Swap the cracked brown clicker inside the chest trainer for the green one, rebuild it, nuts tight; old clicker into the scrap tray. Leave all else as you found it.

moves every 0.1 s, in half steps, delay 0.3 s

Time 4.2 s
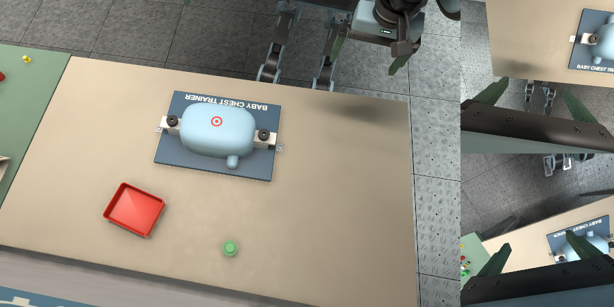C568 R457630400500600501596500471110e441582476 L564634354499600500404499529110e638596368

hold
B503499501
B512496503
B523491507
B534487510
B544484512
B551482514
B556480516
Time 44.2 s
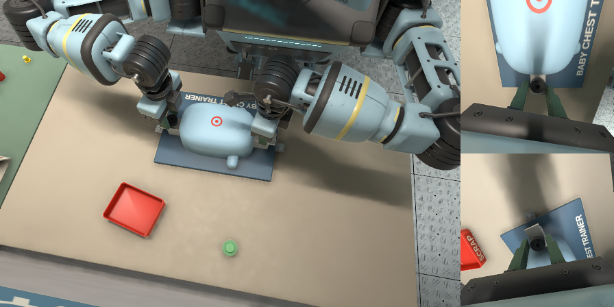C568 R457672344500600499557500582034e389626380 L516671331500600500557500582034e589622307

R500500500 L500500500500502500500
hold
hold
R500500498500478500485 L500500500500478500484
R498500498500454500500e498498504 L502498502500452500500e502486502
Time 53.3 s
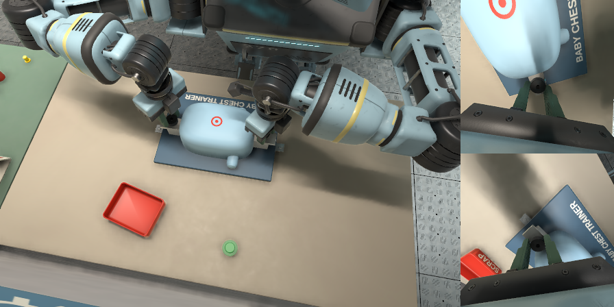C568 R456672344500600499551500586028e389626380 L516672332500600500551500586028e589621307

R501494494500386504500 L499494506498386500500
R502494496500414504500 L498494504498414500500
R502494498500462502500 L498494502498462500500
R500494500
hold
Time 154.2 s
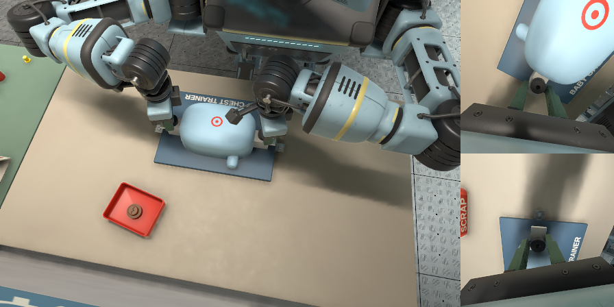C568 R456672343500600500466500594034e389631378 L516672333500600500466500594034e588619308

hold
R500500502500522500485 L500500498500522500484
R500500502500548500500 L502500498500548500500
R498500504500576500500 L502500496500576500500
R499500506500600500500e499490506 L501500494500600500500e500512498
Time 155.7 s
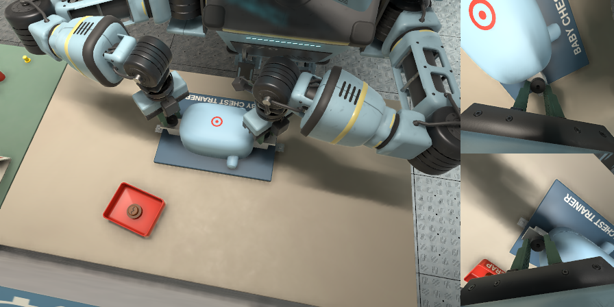C568 R457672345500600501581500559028e389629379 L515672331499600500581501559027e588626307

R498500496498424500500 L502500504500422500500e502484502
R497500494498402500500 L502500504500400500500
R497500494500390500500e500502500 L503500506500390500500
R497500494500390502500 L501500506500390500500
R499500494500388502500 L501500506500388500500
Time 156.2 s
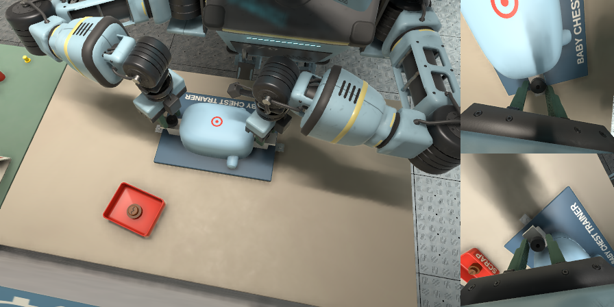C568 R456672344500600500548500588035e389630379 L516672332499600500547501588034e588623307

R502502496500390500500 L499502506500390500500e500482502
R502500496500422500500 L498500504500422500500
R502500498500468500500 L500498502500468500500
L500500500
R500500500500500500500
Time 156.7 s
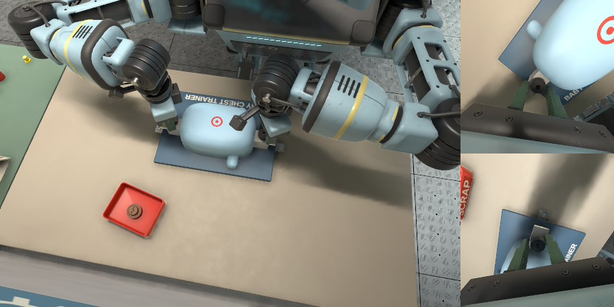C568 R456672343500600500451500587035e389631378 L516672333500600500450500587034e588619308

hold
R500500500500502500484 L500500500500502500484
R500500502500516500500 L502500500500516500500
R498500502500536500500 L502500498500536500500
R498500504500566500500 L502500496500566500500
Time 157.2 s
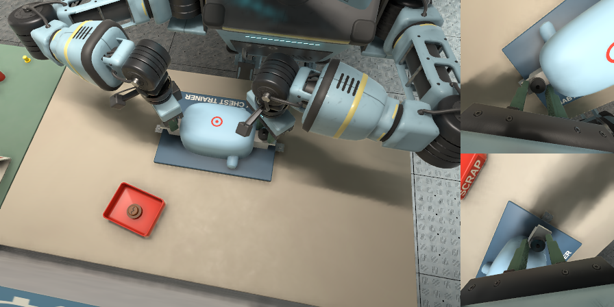C568 R456672343500600500445500583028e390631378 L516672333500600500444500583029e588619308

R499500506500594500500e499490506 L502500496500594500500e500512496
R501500506500608500500 L499500494500608500500
R501500506500610500500 L499500494502610500500
R503500506498612498500 L497500494502612498500e496512498
R503500506498612498500 L497500494502610498500
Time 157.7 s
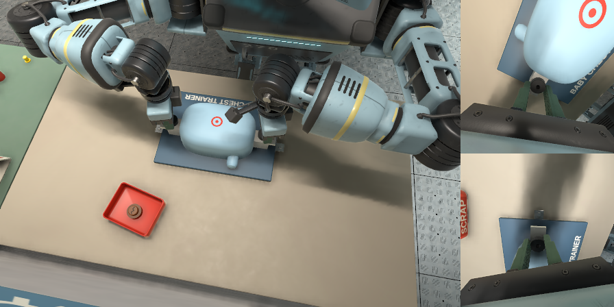C568 R456672344500600500510500599027e389630379 L516672332500600500510501600028e588622307

R502500504498590498500e500490504 L498500496502588498500
R502500502498544500500 L500500498502546498500
hold
hold
R498500500498478500510 L502500500500478498510
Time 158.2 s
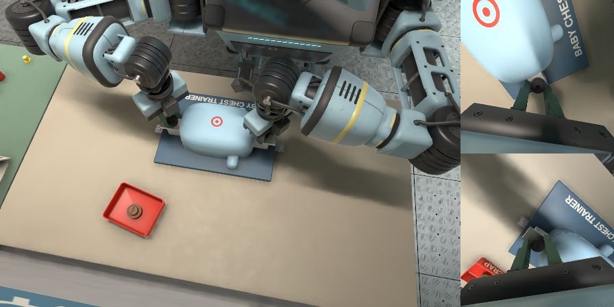C568 R457672345500600501581500559027e389629379 L515672331499600500580501560028e588626307

R498500498498452500507 L502500502500452498506
R498500496500422500500 L502500504502422500500
R498500496500400500500 L503500506502400500500e504484502
R497500494500392500500 L503500506500390500500
R497500494500388500500 L501500506500388500500
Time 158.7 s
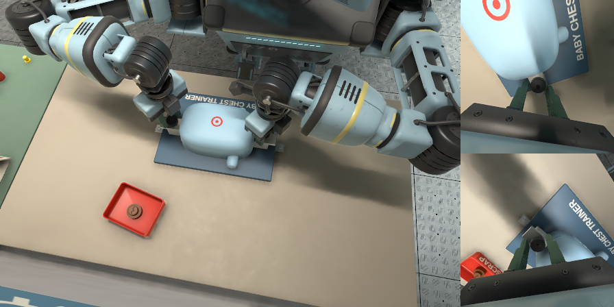C568 R456672345500600500556500583034e389630379 L516672332499600500556501583034e588625307

R499500494500388500500e500502498 L499500506500388500500e498478502
R501500494500390500500 L498500504500390500500
R502500496500422500500 L498500504500422500500
R502500498500468500500 L500500502500468500500
hold
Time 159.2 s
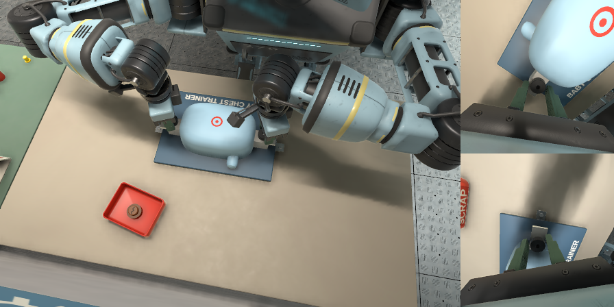C568 R456672343500600500457500590034e389631379 L516672333500600500456500590034e588619308

hold
R500500502500522500484 L500500498500522500485
R498500502500548500500 L500500498500548500500
R498500504498576500500 L502500496500576500500
R499500506500598500500e499490506 L501500494500598500500e502512498
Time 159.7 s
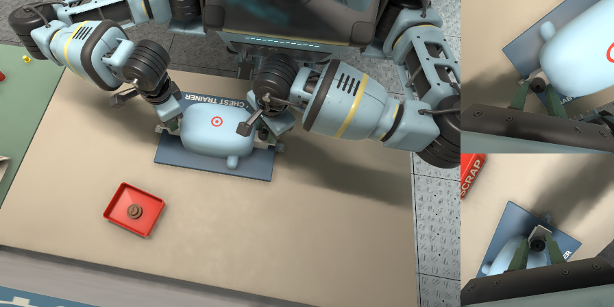C568 R456672343500600500450500587034e389632378 L516672333500600500449500586031e588619308

R499500506500610500500 L501500494500610500500
R501500506498612500500 L499500494502612498500
R501500506500612500500 L497500494502612498500e494516499
R503500506500610500500 L497500494502608498500
R502500504498578500500 L498500496500578498500
